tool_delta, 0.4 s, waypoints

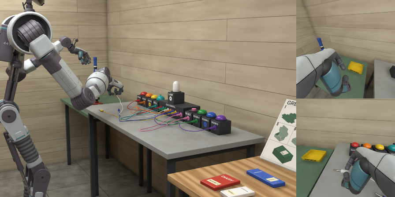R -254 467 2783, -17 88 45, 94 1 34, 0, tips 24 43 132, 27 72 134, 9 56 79. L -490 251 3013, 43 88 -18, -38 0 -92, 10, tips 24 -37 133, 26 -80 135, 9 -54 93. Base. Camera 553, 0 17 98, 100 1 0

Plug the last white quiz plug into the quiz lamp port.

R460513469496500518499t500503499i500497499m500500500 L500500500500500500499t500501500i500499500m499499500 B500500500
